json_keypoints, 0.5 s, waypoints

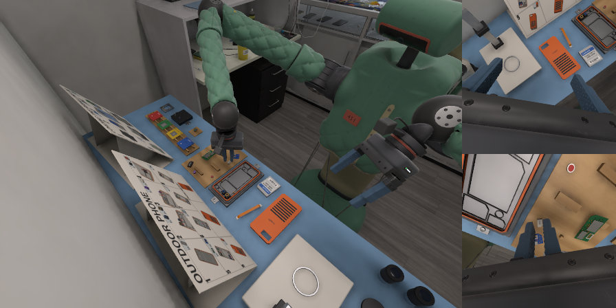R 607 -263 866, 0 0 -100, 72 -69 0, 14. L 553 114 1066, 62 -27 -73, -65 -70 -29, 110. Base. Camera 914 155 1483, -40 -52 -75, -77 64 -4
{"right": {"points": [607.4, -263.7, 985.9, 595.0, -251.5, 865.9, 619.8, -275.4, 865.8]}, "left": {"points": [477.9, 146.4, 1154.4, 510.0, 68.3, 1047.2, 595.1, 158.9, 1085.6]}, "base": [0.0, 0.0, 0.000]}

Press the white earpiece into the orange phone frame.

{"right": {"points": [602.5, -269.8, 969.9, 591.6, -256.1, 849.9, 613.0, -283.1, 849.8]}, "left": {"points": [477.9, 146.3, 1154.4, 510.0, 68.3, 1047.2, 595.0, 158.9, 1085.6]}}
